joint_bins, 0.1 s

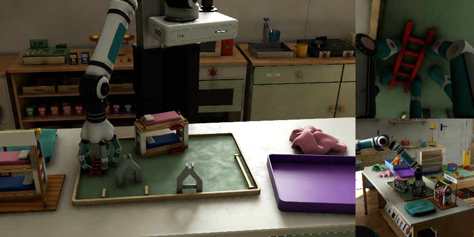R joints 47 69 67 0 44 -83, 504 -482 22, 0 0 -100, 82 58 0, 55, tips 0 -42 147, 34 -9 148, 18 25 147, -18 28 147, -39 -14 147. Torso joints 697. Base. Camera 1607 -716 703, -82 37 -43, 41 91 0

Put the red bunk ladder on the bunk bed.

128 128 128 128 128 128 75 128 128 128 131 127 128 129 130 128 126 130 129 128 128 128 128 128 128 128
